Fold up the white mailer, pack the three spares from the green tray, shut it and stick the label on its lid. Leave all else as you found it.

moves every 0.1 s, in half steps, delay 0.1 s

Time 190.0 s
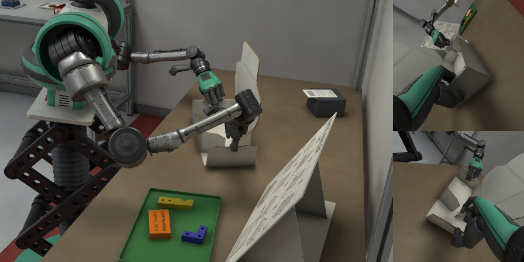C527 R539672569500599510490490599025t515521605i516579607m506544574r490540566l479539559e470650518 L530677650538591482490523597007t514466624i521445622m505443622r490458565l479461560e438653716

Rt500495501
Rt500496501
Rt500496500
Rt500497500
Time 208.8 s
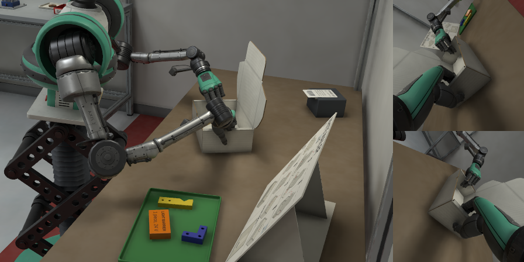C527 R536678589530592525490477597006t515537623i521558624m504559625r490541563l478540557e456659519 L530677650538591483490523597007t514466624i521445622m505443622r490458563l479461560e438653716

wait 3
R502506504i500495498
R503512505
R501516506
R501520506i499494498
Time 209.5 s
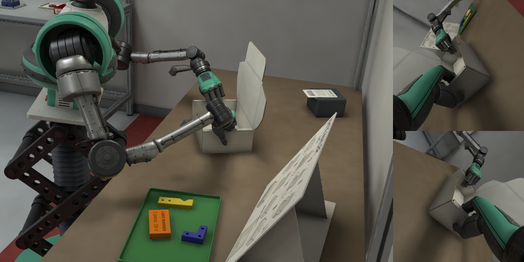C527 R536679589530592525490477597006t515537623i521557624m505559624r490541562l478540557e456659519 L530677650538591483490523597007t514466624i521445622m505443622r490458563l479461560e438653716

R502522508
R500528509
R500532509
R500534509
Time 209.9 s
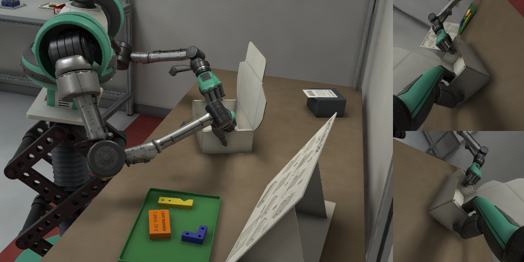C527 R536679589531592526490476597005t515537623i521556624m505558624r490541562l478540557e455660519 L530677650538591483490523597007t514466624i521445622m505443622r490458563l479461560e438653716

R500536509
R500538509
R500540509
Rt502508498
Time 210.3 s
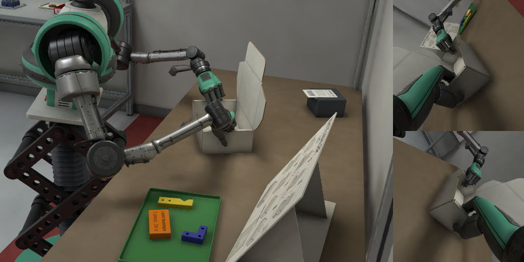C527 R536679589531591526490476597005t515537623i521556624m505558624r490542562l478540557e455660519 L529677650538591483490523597007t514466624i521445622m505443622r490458563l479461560e438653716

hold
hold
hold
L505506502500500500500t502492498
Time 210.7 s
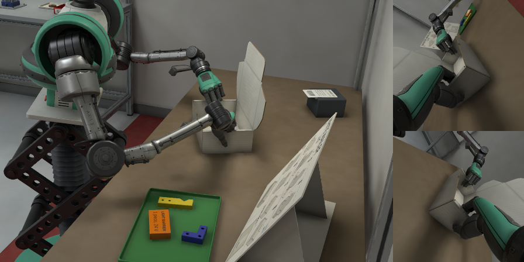C527 R536679589532591526490476597006t515535623i521555624m505558624r490542561l478540557e455660519 L529677650538591483490523597007t514466624i521445622m505443622r490458563l479461560e438653716

R499540507 Lt501496499i500501500m500501500r500500501
R499540507 L507508501498500501500t500501500i500500499m500500499
Li500499500m500499500
Lt499502500i500498500m500498500
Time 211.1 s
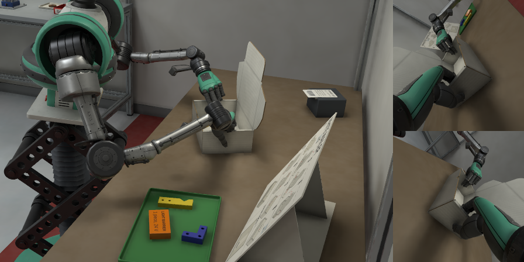C527 R536679589532591526490476597006t515535624i521555624m505557624r490542561l478540557e454660519 L530677650538591483490523597009t514467624i521444622m505442622r490458564l479461560e438653716

Lt500502500i500498500m500498500
Lt500504500i500496500m500496500
Lt500510500i501488502m500490502r500501501
Lt501509500m501490502
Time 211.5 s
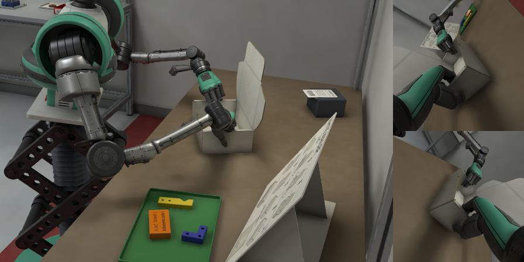C527 R536679589532591526490476597006t515535624i521555623m505557624r490542561l478540557e454660519 L530677650538591482490523597015t514470624i521440622m505439622r490458564l479461560e438653716

R499542507 Li502491502m501492502r500501502
Lm501496501r500501502
Li501498501r500501502
Lr500501502
L503510501501500506500r500501502
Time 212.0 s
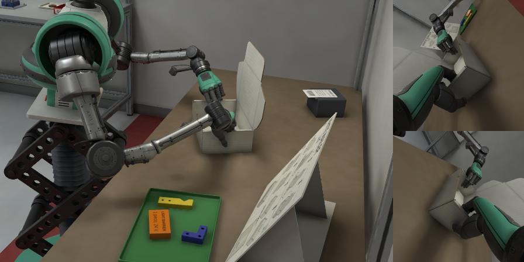C527 R536680589532591526490476597006t515535624i521555623m505557624r490542560l478540557e454660519 L530677650538591482490523597034t515478624i524429625m506429625r490460565l479461560e438653716

L500510500503500510500m500499500
L501484502504502513500r499500502
L506448504505502515500
L512420512504496518500
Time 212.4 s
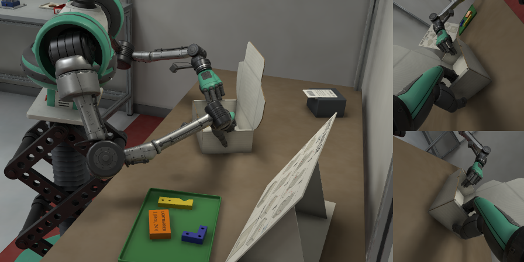C527 R536680589532591526490476597006t515535624i521555623m505557624r490542560l478540557e454660519 L529674650532593484489521597035t515478624i524429626m506428625r490461567l479461560e440652716

L512420521501488524500r500499499
L512440539498474537500
L514464560492458548500
L514482573489448554500
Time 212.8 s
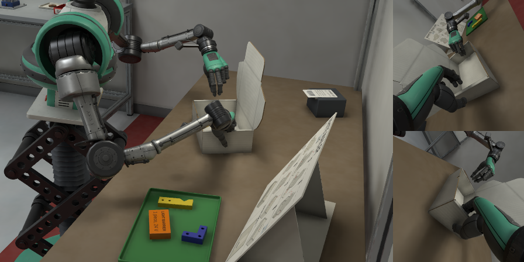C527 R536680589532591526490476597006t515535624i521555623m505557624r490542560l478540557e454660519 L529660656516598487474516595035t515478624i524429626m506428625r490460567l479461560e448647719

L514490578490444556500
L516494574486444554500
L522496567480444550500
L528504558472442543500
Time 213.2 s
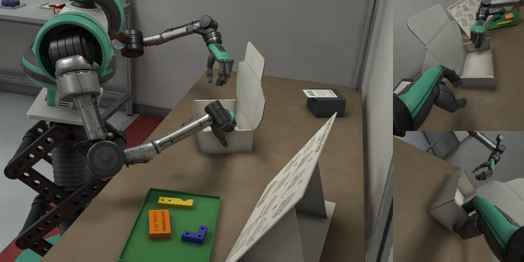C527 R536680589532591526490476597006t515535624i521555623m505557624r490542560l478540557e454660519 L530656670485596478436507576035t515478624i524429626m506428625r490460567l479461560e450642722

L534510548465440537500
L538518537460438528500
L540520527457438521500
L541522520455438517500
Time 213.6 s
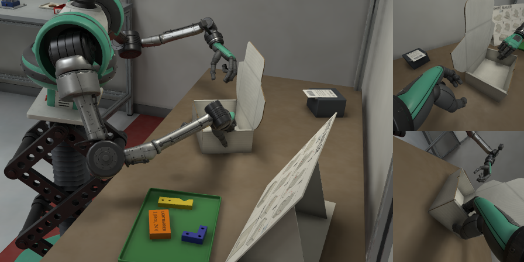C527 R536680589532591526490476597006t515535624i521555623m505557624r490542560l478540557e454660519 L536657677479582447409504542035t515478624i524429626m506428625r490460567l479461560e447643722

L541522516455438517500
L538522497462444514500
L532518469472454511500
L524512444485466505500
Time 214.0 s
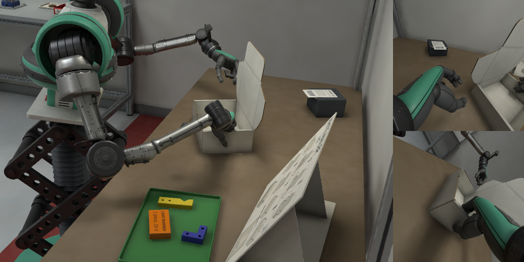C527 R536680589532591526490476597006t515535624i521555623m505557624r490542560l478540557e454660519 L544659677498562421400500502035t515478624i524429626m506428625r490460567l479461560e440650719

L513508431495478503500
L490506438498484501500
L467504456500484500500
L449506460500474500500
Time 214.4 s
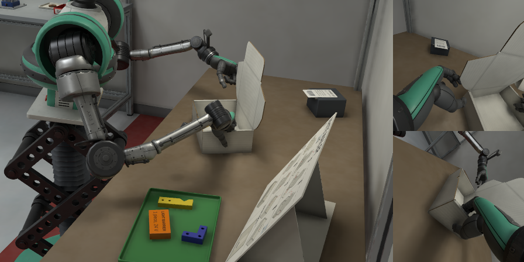C527 R536680589532591526489476597006t515535624i521555623m505557624r490542560l478540557e454660519 L544659665510558419401498486035t515478624i524428626m506428625r490460567l479461560e436653716

L447506450501464502500e428526475
L458508432501458502500e443550439
L477508420503452501500
L497506408502452499500i500505499m501500501
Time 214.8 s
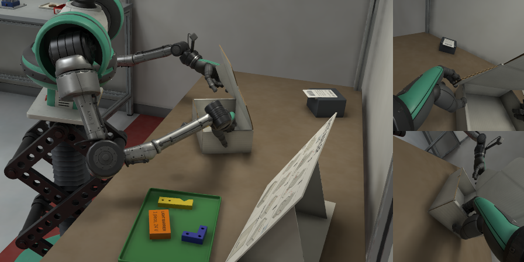C527 R536680589532591526490476597006t515535624i521555623m505557623r490542559l478540557e454660519 L535659656531559425408498461036t515478624i524425626m505429624r490460567l479461560e423658711

L512506405500452500500m502498501
L521506412501458502500i500506499m501499501e530552365
L528504424503464501500i500506499e540530396
R498540505 L534506448503474501500e551512446
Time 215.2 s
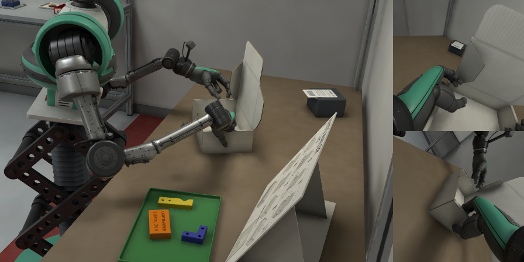C527 R536680589532591526490476597006t515535624i521555623m505557623r490542560l478540557e454660519 L537659641554558439426498433034t515478624i523430625m507428625r490460567l479461560e422672685

L539506470503484501500i501500500e556502486
L537508484501492502500i501498501e550496507
L531506491i501497501e541494511
L522506494e526496507
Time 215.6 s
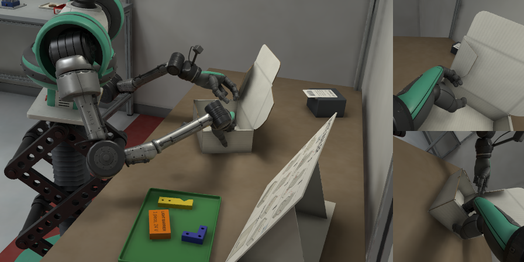C527 R536680590532591526489477597006t515535624i521555623m505557623r490542560l478540557e455660519 L543659636560559446434499425034t515478624i524431625m507428626r490460567l479461560e431673679

L512508497500500500500i500497500m500500499e513498505
L506506499e505500502
hold
Li500498501
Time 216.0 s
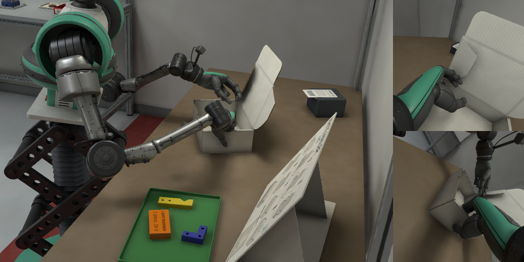C527 R536680590532591526489477597006t515535624i521555623m505557623r490542560l478540557e455660519 L545659635561559446435499424034t515478624i524429625m506428625r490460567l479461560e434672680

hold
L499506503
L487506506501502502500i500498500
L475506512501508502500
L465506519498516501500i500498500
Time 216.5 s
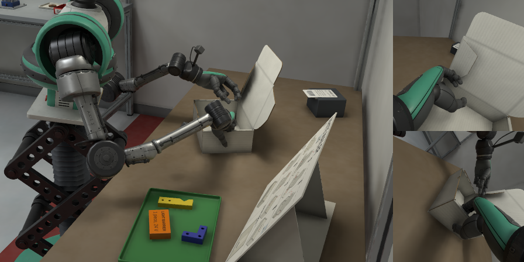C527 R536680590532591526489477597006t515535624i521555623m505557623r490542560l478540557e455660519 L543659636560559446434499425035t515478624i524429626m506428625r490460567l479461560e433672681

L460508526498522501500
L462506532499530503500
L468502540499538503500
L474496553498548501500
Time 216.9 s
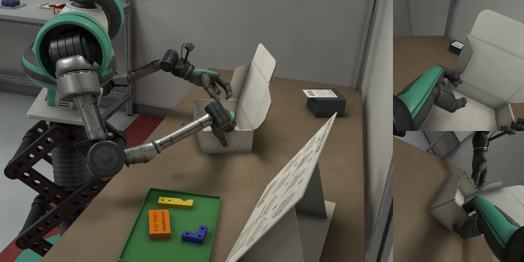C527 R536680590532591526489476597006t515535624i521555623m505557623r490542560l478540557e455660519 L535659640552559438424499435036t515478624i524427626m506428625r490460567l479461560e425669693

L479492562498552501500i500501500
L485488565496550502500
L490486565496548502500
L492488566498546501500e500380591
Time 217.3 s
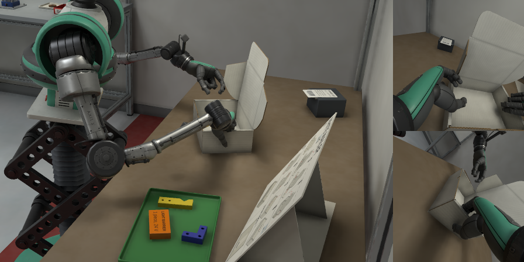C527 R536680590532591526489477597006t515535624i521555623m505557623r490542560l478540557e455660519 L528657650528559424407498464035t515478624i524428626m506428625r490460567l479461560e420652718

L493488568498544501500e499430547
L492490566498542501500e500492504
L492492553497538499500e504518489
L495496536497530499500
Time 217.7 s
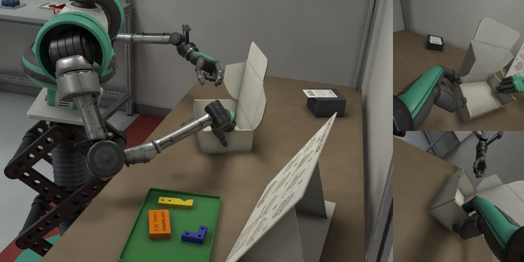C527 R536680590532591526489477597006t515535624i521555623m505557623r490542560l478540557e455660519 L524654662503558419400497495035t515478624i524428626m506428625r490460567l479461560e420638729

L498502519498516501500
L502504508
hold
R499542503
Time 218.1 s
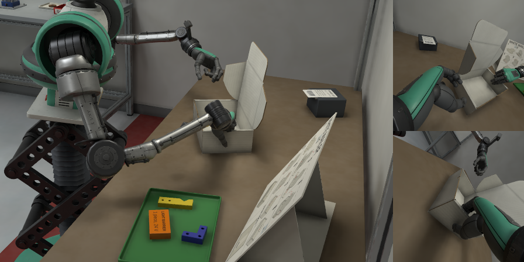C527 R536680590532591526489477597006t515535624i521555623m505557623r490542560l478540557e454660519 L522653667492557418400498508035t515478624i524428626m506428625r490460567l479461560e421640728

hold
hold
hold
L506506499
hold
L507506501
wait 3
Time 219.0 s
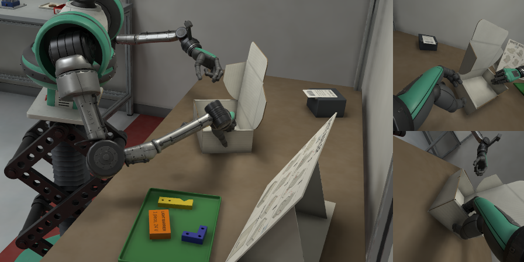C527 R536680590532591526489477597006t515535624i521555623m505557623r490542560l478540557e454660519 L522653667492557419400498508035t515478624i524428626m506428625r490460567l479461560e421640728

L512510492500494500500
L520516486501484502500
L535528472501466502500
L544534458503452501500e504504500
L538530446502448499500e505536478
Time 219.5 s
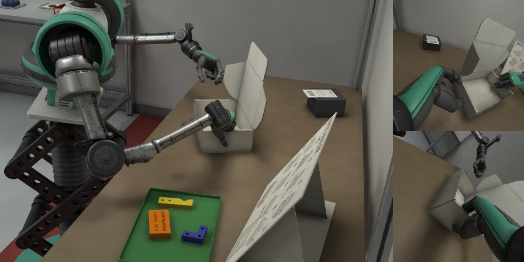C527 R536680590532591526489477597006t515535624i521555623m505557623r490542560l478540557e454660519 L526655664501558418400497497035t515478624i524428626m506428625r490460567l479461560e421640728

L531520440502450499500
L527514436502448499500
L527510427502444499500
L525506419502442499500
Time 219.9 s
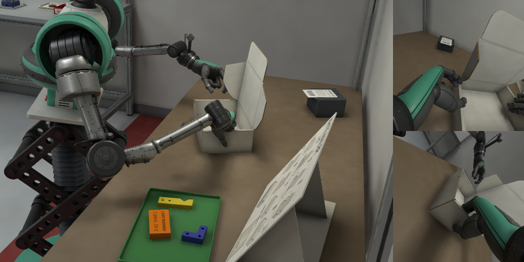C527 R536680590532591526489477597006t515535624i521555623m505557623r490542560l478540557e455660519 L533660654529559425407498463035t515478624i524428626m506428625r490460567l479461560e423652719

L527502418502446499500e534586350
L529500428502456499500
L534502450502472499500i501499500
L538504473501484502500
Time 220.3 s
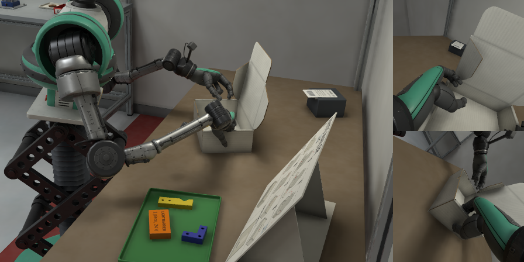C527 R536680590532591526489476597006t515535624i521555623m505557623r490542560l478540557e455660519 L538659640555559440427499432035t515478624i523429626m506428625r490460567l479461560e427670691

L543506488501492502500
L541506493501494502500
L534508497i501498500
L526506498500498500500
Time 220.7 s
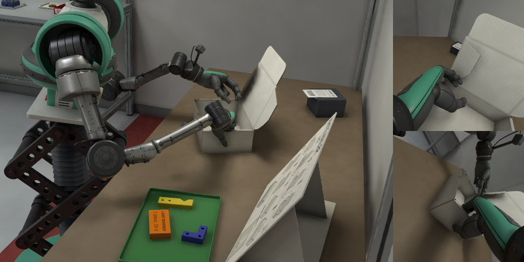C527 R536680590532591526489476597006t515535624i521555623m505557623r490542560l478540557e454660519 L545660637559559445433498426034t515478624i524430625m506428625r490460567l479461560e434672682

Li500497500m500500501
Lm500499501
hold
hold
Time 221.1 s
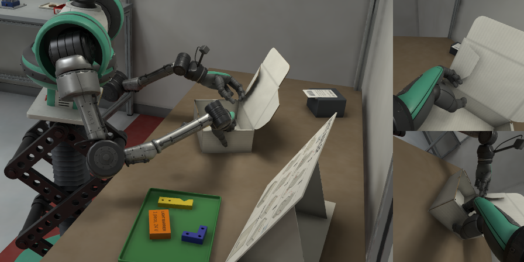C527 R536680590532591526489476597006t515535624i521555624m505557623r490542560l478540557e455660519 L548659637560559446434499425034t515478624i524429625m506429625r490460567l479461560e436672681

L494506501
L481506503500504500500i500497500
L465506506500506500500i500497501e471498527
L458506509501510502500i500498501
L458506518499516503500
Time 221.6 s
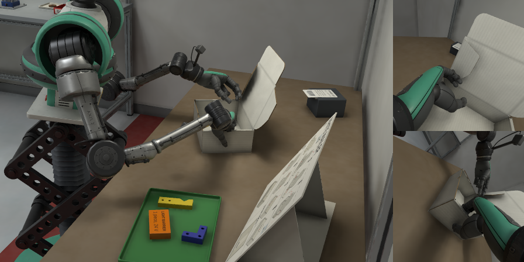C527 R536680590532591526489476597006t515535624i521555624m505557623r490542560l478540557e455660519 L544659637559559445432499426036t515478624i524427625m506428626r490460567l479461560e433672683

L463504525498524501500
L468504531498530501500i500501500
L474502537498536501500
L478496551499546503500i500502500
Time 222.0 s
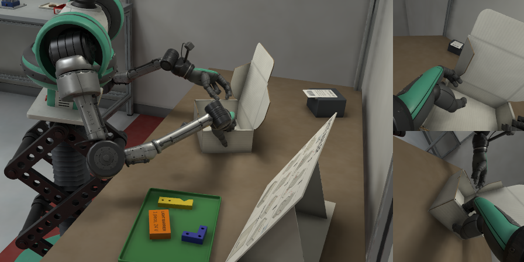C527 R536680590532591526489476597006t515535624i521555624m505557623r490542560l478540557e455660519 L535659641550559437422499437036t515478624i524426626m506428626r490460567l479461560e424668695

L482490562498552501500
L487488569496552502500
L489488568496550502500e501362615
L493488568498546501500e502392577
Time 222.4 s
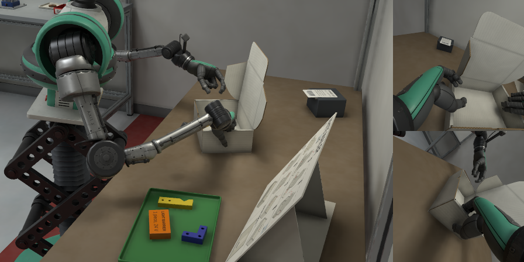C527 R536680590532591526489476597006t515535624i521555623m505557623r490542560l478540557e455660519 L528657651526559423406498467035t515478624i524428626m506428626r490460566l479461560e421650721

L494488570498546501500e501438538
L492490566498544501500
L493492550498536501500
L495498531498524501500
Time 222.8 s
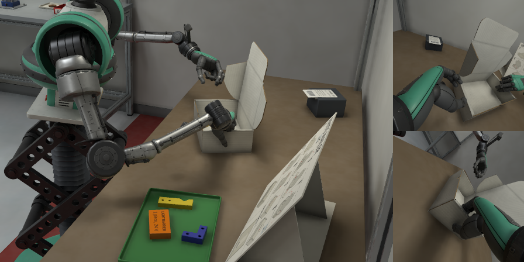C527 R536680590532591526489477597006t515535624i521555624m505557623r490542560l478540557e454660519 L525654663500558419400497498035t515478624i524428626m506428626r490460566l479461560e421635731

L500502513498512501500
hold
L504506500
hold
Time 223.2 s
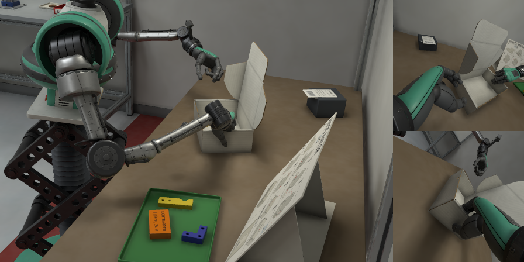C527 R536680590532591526489476597006t515535624i521555624m505557623r490542560l478540557e454660519 L523653667491557419400498509035t515478624i524428626m506428626r490460567l479461560e422637730

Rt502509497
Rt501504499i500498499m500499500r500500502
Rt500499500i500501500m500501500r500500501
Rt500499500r500500501
Rt500498500i500502500m500502500
Rt500498500i500503500m500503500
Rt500497500i500504500m500504500r500499502
Rt500489500i501512501m500511501r500500503l500500501
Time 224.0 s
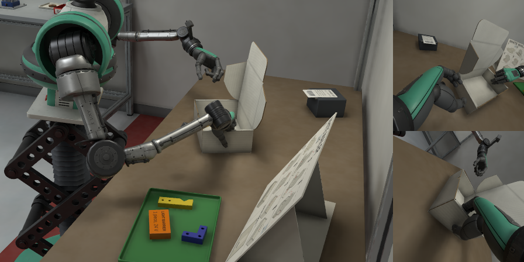C527 R536680590532591526489476597011t515532624i521557623m505559624r490544558l478540557e454660520 L523653668491557419400498509035t515478624i524428626m506428626r490460566l479461560e422637730

Rt500488500i502514501m501513501r500496506l500500502
Ri502512501m501511501r500496506
Ri502506501m501506501r500496507
Ri501503501r500495510l501500501
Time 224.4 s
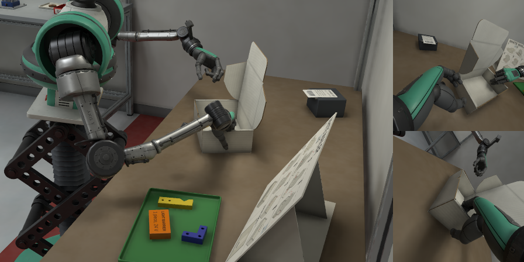C527 R536680590532591526489476596036t515521624i522571625m505572625r490543559l478540558e454660520 L523653668491557419400498509035t515478624i524428626m506428626r490460567l479461560e422637730

Rr500496510
R500530500495500509500r500497511
R502514499494500510500r500500511
R506482499493498512500r500500509
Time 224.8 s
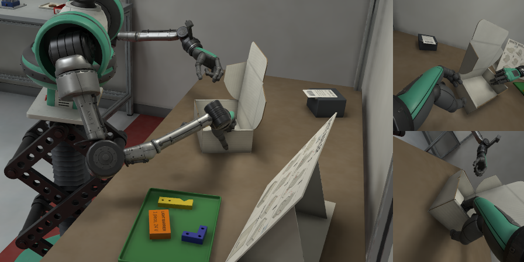C527 R536679590532591526490476597040t515519624i523574625m506574625r490538563l479539559e454660519 L523653668491557419400498509035t515478624i524428626m506428626r490460567l479461560e422637730

R512444501491498513500r500501508
R513416496489502514500r500501502
R509412482487506515500r500501497
R505436451485518523500r500500495
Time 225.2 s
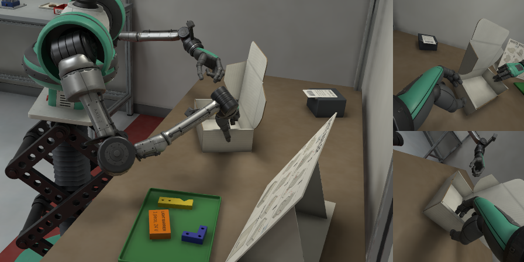C527 R538670589525595520491481598040t515519624i523574626m506574625r490539573l479540559e462656519 L524653668491557419400497509035t515478624i524428626m506428626r490460567l479461560e422637730

R503462414482532531500r500500497
R492482384481548534500r500500498
R476490365483556533500
R453494358487562524500e423476424
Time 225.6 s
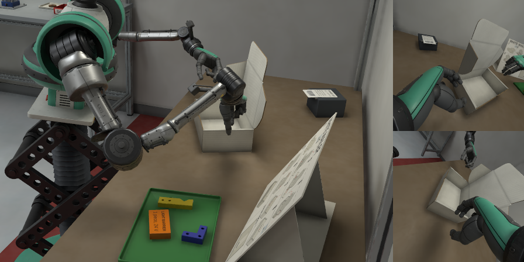C527 R537660574509599506513492599040t515519624i523574626m506574625r490539568l479540559e466649513 L524653668491557419400497509035t515478624i524428626m506428626r490460566l479461560e422636730

R436496360492562515500r500501499e387480424
R424498368496562506500e366486439
R422498373496560502500r500501499e362500467
R420502372496560502500e367520501 L500504500
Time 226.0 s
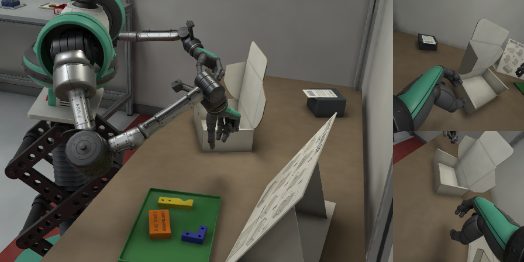C527 R526658546498600500554501584040t515519624i523574626m506574625r490540567l479540559e445645499 L524653667491557419400497509035t515478624i524428626m506428626r490460566l479461560e422637730

R419500370496560502500r500500499e379532526
R417500367498562501500
R416500365496562502500
R419502366496562502500
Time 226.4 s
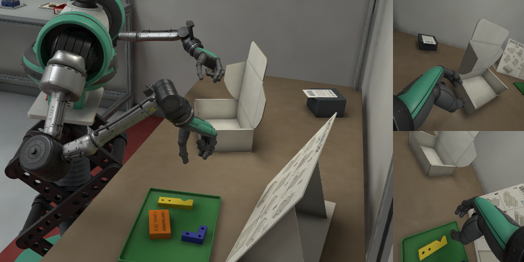C527 R510657520498600500583501555040t515519624i523574626m506574625r490540567l479540559e420651503 L524653668491557419400497509035t515478624i524428626m506428626r490460566l479461560e422637730

R422504373496560502500
R435518394496550502500
R452536425496534502500
R473548458498518501500
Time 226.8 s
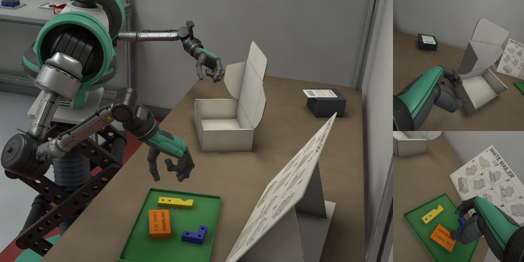C527 R494657496498600500598502518040t515519624i523574626m506574625r490540566l479540559e406655512 L523653667491557419400497509035t515478624i524428626m506428626r490460567l479461560e422637730

R489550481498508501500
R497538495
hold
hold
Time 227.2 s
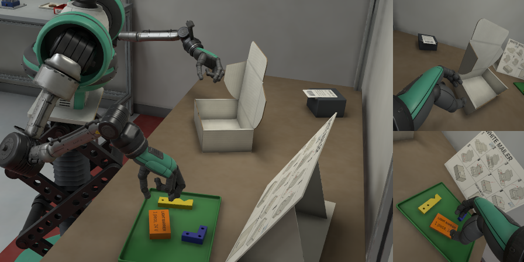C527 R490666490498600499599502510040t515519624i523574626m506574625r490540566l479540559e402657517 L524653668491557419400497509035t515478624i524428626m506428626r490460567l479461560e422637730

hold
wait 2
R498502501
R497502499
R497502499
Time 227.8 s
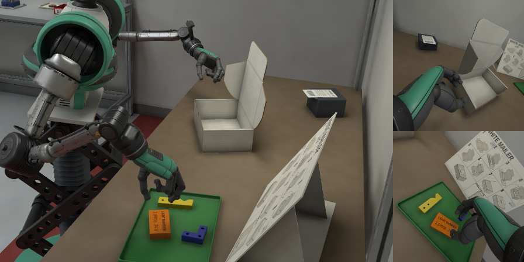C527 R490666490497600499599503510040t515519624i523574626m506574625r490540566l479540559e402657518 L524653668491557419400497509035t515478624i524428626m506428626r490460567l479461560e422636730

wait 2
Rt500499501i500501500m501501500
R500506500t500494501i500506500m501507500
R502512499t500488500i500512500m500512500
R502516499t500485500i500516500m500516500
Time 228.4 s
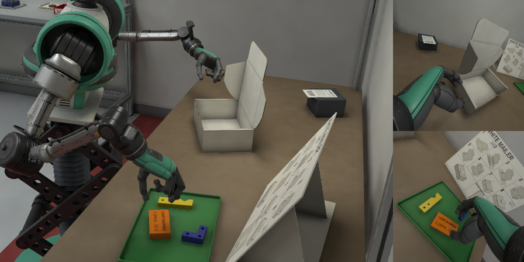C527 R490666490497600499599503510047t515516625i523578626m507578625r490540566l479540559e402657518 L524653668491557419400497509035t515478624i524428626m506428626r490460567l479461560e422636730

R502516499
R501522497
R503528496
R505536496
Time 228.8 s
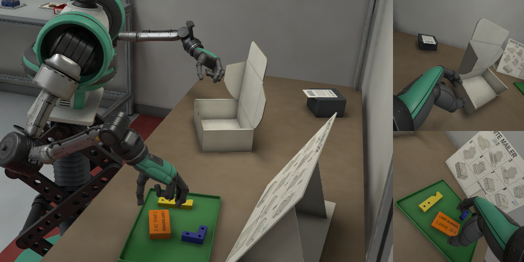C527 R490670490497600499599503510074t514503625i524592626m506592625r490540566l479540559e401657519 L524653668491557419400497509035t515478624i524428626m506428626r490460567l479461560e422636730

R503538496
R501538497
R500536500
R500532500
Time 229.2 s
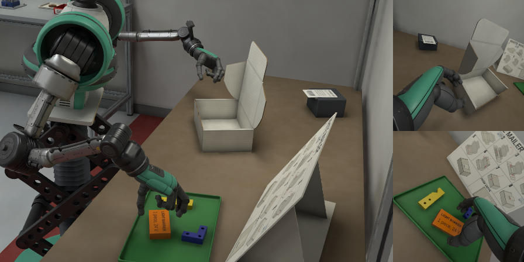C527 R491677489497600499599503510075t514502625i524592626m506592625r490540566l479540559e400658521 L524653668491557419400497509035t515478624i524428626m506428626r490460567l479461560e422637730

R500528500
R500522500
R500520500
R500516500
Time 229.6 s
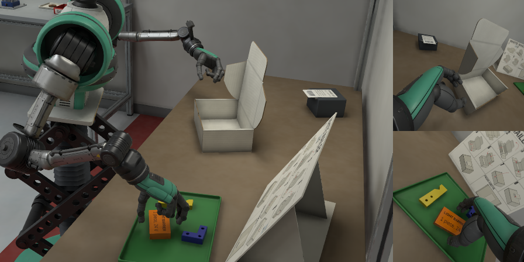C527 R491682489497600499599503510075t514502625i524592626m506592625r490540566l479540559e400659523 L524653668491557419400497509035t515478624i524428626m506428626r490460567l479461560e422637730

R500512500
R499510498
R499510498
hold
